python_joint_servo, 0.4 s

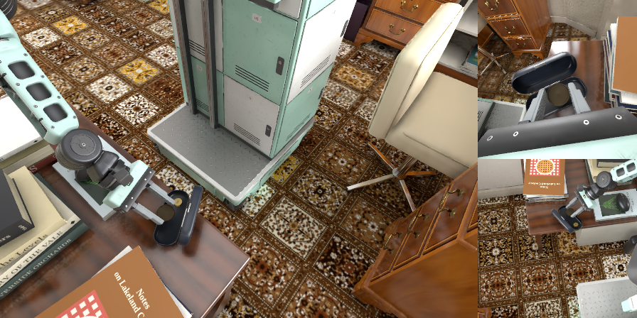R joints 5 95 51 88 -21 17 92, 605 291 66, -23 71 -67, 95 31 0, 43. Torso joints 559. Camera 718 592 674, -46 -35 -81, -64 76 3
arm.servo_j([0.091, 1.654, 0.890, 1.534, -0.360, 0.295, 1.598])
arm.gripper.move(0.043)
torso.move(0.559)

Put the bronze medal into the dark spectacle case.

arm.servo_j([0.092, 1.676, 0.902, 1.513, -0.396, 0.321, 1.608])
arm.gripper.move(0.037)
